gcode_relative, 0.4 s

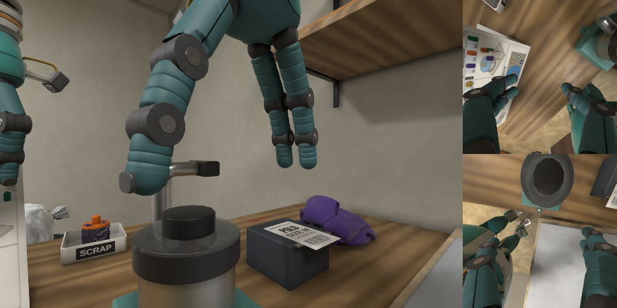R 337 57 1083, 2 -1 -100, 92 -40 2, 126, tips 0 -75 145, 12 74 147, -12 74 147. L 334 351 1067, 1 1 -100, -9 -100 -1, 69, tips 0 44 146, 12 -43 147, -12 -43 147. Base. Head 17 0. Camera 193 26 1083, 95 30 0, 30 -95 0

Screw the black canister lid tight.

T1 G91 G1 X-6.3 Y-8.1 Z4.2
T2 G91 G1 X0.0 Y0.0 Z0.0 A0.0 B0.0 C0.0 S69.8
